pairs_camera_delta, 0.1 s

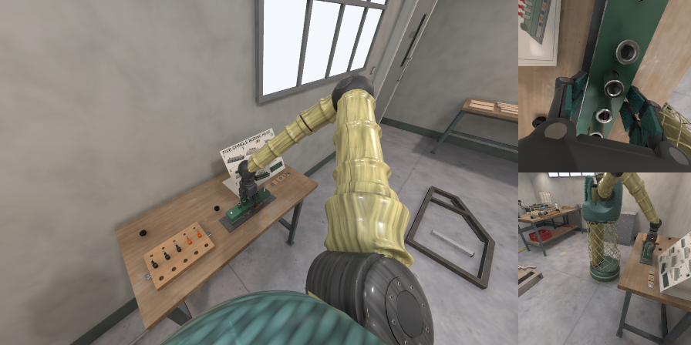R -55 163 940, 0 77 64, 68 47 -57, 67. Base. Camera 1608, 0 -77 -64

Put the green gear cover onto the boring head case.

position x=+0 y=+0 z=+0 rotation rx=+0.0 ry=+0.1 rz=+0.0 grip=+5 | base forward=+0 left=+0 turn_left=+0.0
